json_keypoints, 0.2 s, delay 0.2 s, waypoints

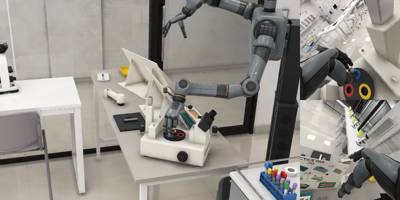R 563 67 493, 0 0 -100, 100 0 0, 96, tips 17 -13 122, 29 106 123, 6 107 125, -18 107 121. L 505 579 154, 2 -2 -100, -21 -98 1, 29, tips 17 -24 123, 26 -70 124, 6 -69 124, -13 -40 66. Base. Camera 279 2343 1059, 17 -90 -39, -98 -19 2
{"right": {"points": [562.6, 67.5, 613.1, 504.6, 67.5, 493.1, 620.6, 67.5, 493.1], "thumb": [16.8, -12.8, 121.9], "index": [29.1, 106.0, 123.5], "middle": [5.6, 107.0, 124.6], "ring": [-18.0, 106.8, 121.1]}, "left": {"points": [502.3, 580.9, 273.9, 499.6, 554.8, 154.3, 509.8, 602.8, 153.6], "thumb": [16.8, -24.2, 123.5], "index": [25.7, -70.2, 124.1], "middle": [5.6, -69.5, 124.2], "ring": [-13.1, -40.1, 66.3]}, "base": [0.0, 0.0, 0.000]}

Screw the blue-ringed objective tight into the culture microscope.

{"right": {"points": [562.4, 68.0, 612.7, 504.3, 68.0, 492.7, 620.3, 68.0, 492.7], "thumb": [16.8, -12.7, 121.9]}, "left": {"points": [504.1, 579.5, 273.4, 510.4, 558.6, 153.7, 499.8, 597.9, 153.2], "thumb": [16.7, -25.3, 123.5], "index": [24.7, -61.2, 124.0], "middle": [5.6, -62.3, 124.3], "ring": [-13.1, -40.2, 66.7]}, "base": [0.0, 0.0, -0.001]}
